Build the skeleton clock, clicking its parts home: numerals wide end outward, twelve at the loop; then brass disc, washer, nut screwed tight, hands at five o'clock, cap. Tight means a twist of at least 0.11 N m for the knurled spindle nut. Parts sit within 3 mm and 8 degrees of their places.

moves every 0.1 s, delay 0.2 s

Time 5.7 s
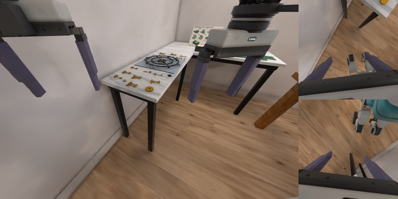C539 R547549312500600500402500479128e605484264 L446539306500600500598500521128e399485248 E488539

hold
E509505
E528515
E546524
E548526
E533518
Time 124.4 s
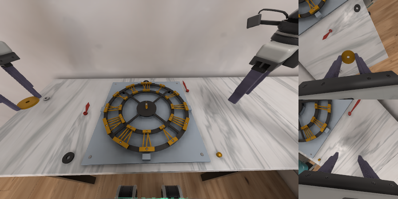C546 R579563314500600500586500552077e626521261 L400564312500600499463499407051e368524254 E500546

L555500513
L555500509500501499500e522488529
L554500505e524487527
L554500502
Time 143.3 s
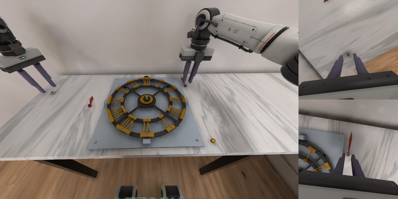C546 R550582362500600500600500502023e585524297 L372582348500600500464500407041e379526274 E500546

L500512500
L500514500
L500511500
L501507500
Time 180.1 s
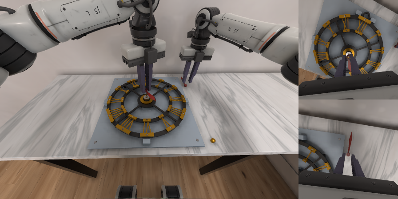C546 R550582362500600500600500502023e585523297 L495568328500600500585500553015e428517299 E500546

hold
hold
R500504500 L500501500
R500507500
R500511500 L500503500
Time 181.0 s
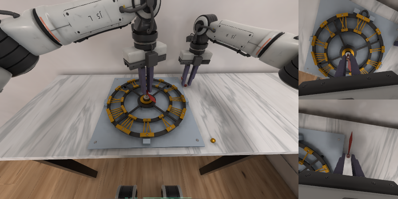C546 R550587362500600500600500502023e586526297 L496570328500600500585500553015e428518299 E500546

L500512500e497502500
L500509500
L500505500
hold
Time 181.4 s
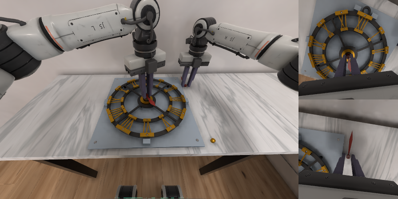C546 R550588362500600500600500502023e586527297 L496576328500600500585500552015e427520300 E500546

hold
R500500500500500500477 L500506500
L500509500
L500511500
L500513500
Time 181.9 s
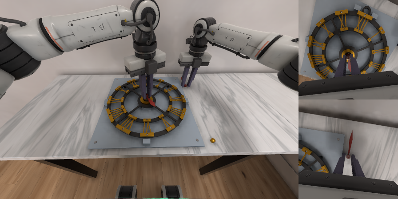C546 R550588362500600500600500502023e586527297 L496576328500600500585500552015e427520300 E500546

hold
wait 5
R500502502
hold
hold
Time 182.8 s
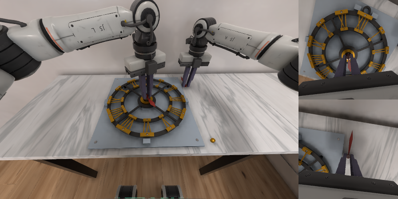C546 R550588363500600500600500502015e586527297 L496576328500600501585499552015e427520300 E500546

L500509501
L500505501
L500501501
L500499501
L500498501
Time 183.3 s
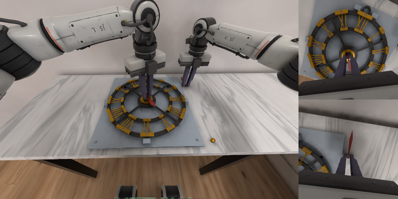C546 R550588363500600500600500502015e586527297 L496576328500600500585500552015e427520300 E500546

hold
hold
L500500500
hold
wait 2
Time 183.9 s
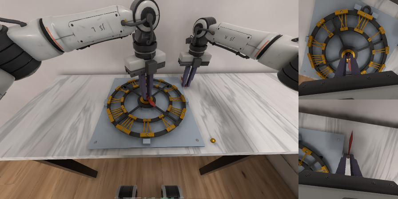C546 R550588362500600500600500502015e586527297 L496576328500600500585500552015e427520300 E500546

L500500500500500500510
hold
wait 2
R500500500 L500498500
R500495500 L500491501
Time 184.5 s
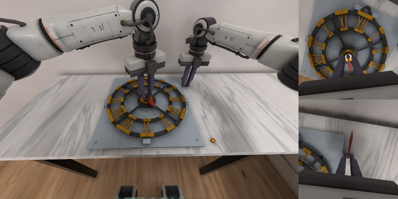C546 R550588362500600500600500502015e586527297 L496576328500600500585500552025e427520300 E500546

R499483500 L496481500
R495465498 L488468499
R488454492 L475464498e483475489
R476454484 L457474496e466479485
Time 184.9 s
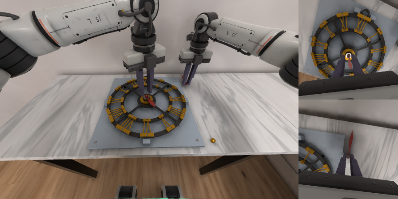C546 R549580362500600500600500502015e585523297 L493567328500600500585500552025e426516299 E500546

R466463477 L444486494e453493483
R459478474 L438495494e448496478
R457491472499499500500 L436499494e450497474
R456498472 L436500494e453503473
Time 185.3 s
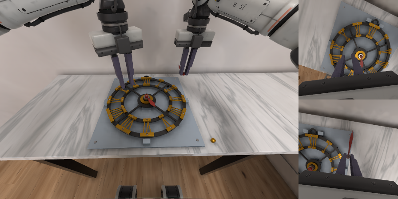C546 R538565355500600500600500502015e582516296 L474560326501600500585499552025e412511293 E500546

R455501472 L436500494
R456500472 L436500494
R457500471 L436501494
R457501472500499500500 L437501494
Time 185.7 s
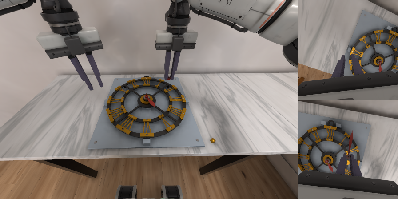C546 R518564342500600500600500503015e576513297 L446560324501600500585499552025e390512281 E500546

R460503475 L442503495
R468507480 L455506496e482508477
R480511486 L470507497
R491511494 L486505499
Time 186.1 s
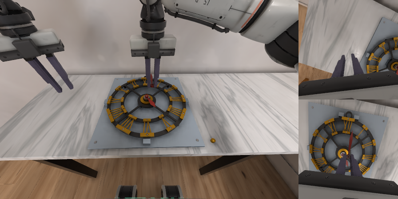C546 R500565331501600500600499504015e567512298 L419561321501600500585499552025e376519267 E500546

R497508499500500501500 L496503500
hold
L500501500
hold
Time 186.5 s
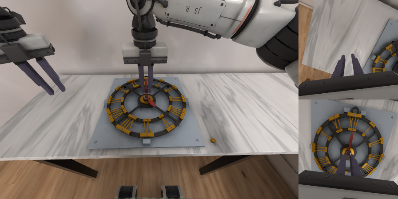C546 R496569328500600500600500504015e564513299 L413563321501600500585500552025e372520263 E500546

R500500500
hold
hold
R500499499
L501500500
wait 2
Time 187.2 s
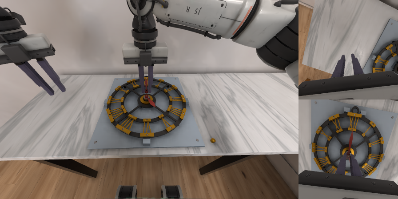C546 R496568328500600500600500504015e564513299 L413563321500600500585500552025e372521263 E500546

hold
R500501500
R500502500
R500503500500501500500
R500505500
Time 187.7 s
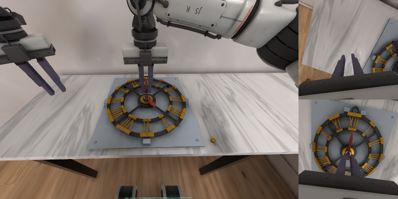C546 R496569328500600500600500504015e564513299 L414563321500600500585500552025e373521263 E500546

R500509500
R500512500
R501510500
R501507500
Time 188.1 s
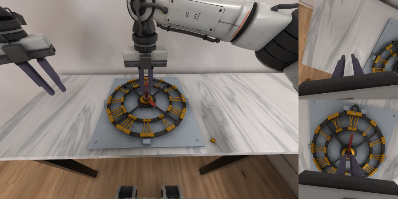C546 R496572328500600500600500503015e565515299 L414563321500600500585500552025e373521263 E500546

hold
hold
R500506500
R500509500
R501511500
